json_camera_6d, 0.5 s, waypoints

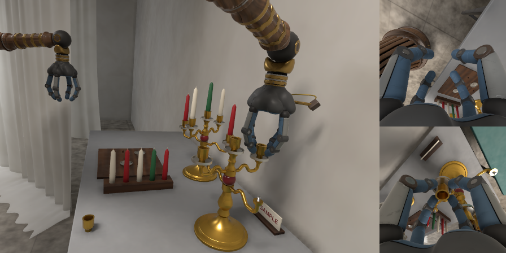R 211 60 682, -13 96 24, -90 -1 -43, 39, tips 0 -29 179, 29 0 179, 0 30 179, -29 0 179. L -649 -151 1192, -11 97 24, -5 -24 97, 59, tips 0 40 179, 39 0 179, 0 -39 179, -39 0 179. Camera 468, 11 -97 -24
{"right": {"position": [0.211, 0.060, 0.682], "rotation": [0.414, 0.268, -0.870, -0.902, -0.011, -0.432], "gripper": 0.039, "thumb": [0.000, -0.029, 0.179], "index": [0.029, 0.000, 0.179], "middle": [0.000, 0.030, 0.179], "ring": [-0.029, 0.000, 0.179]}, "left": {"position": [-0.649, -0.151, 1.192], "rotation": [-0.993, -0.091, -0.073, -0.049, -0.244, 0.969], "gripper": 0.059, "thumb": [0.000, 0.040, 0.179], "index": [0.039, 0.000, 0.179], "middle": [0.000, -0.039, 0.179], "ring": [-0.039, 0.000, 0.179]}}

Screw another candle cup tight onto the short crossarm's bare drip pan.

{"right": {"position": [0.211, 0.059, 0.682], "rotation": [0.367, 0.268, -0.891, -0.921, -0.026, -0.388], "gripper": 0.023, "thumb": [0.000, -0.021, 0.179], "index": [0.022, 0.000, 0.179], "middle": [0.000, 0.020, 0.178], "ring": [-0.022, 0.000, 0.179]}, "left": {"position": [-0.649, -0.151, 1.192], "rotation": [-0.993, -0.090, -0.073, -0.049, -0.243, 0.969], "gripper": 0.059, "thumb": [0.000, 0.041, 0.179], "index": [0.039, 0.000, 0.179], "middle": [0.000, -0.039, 0.179], "ring": [-0.039, 0.000, 0.179]}}
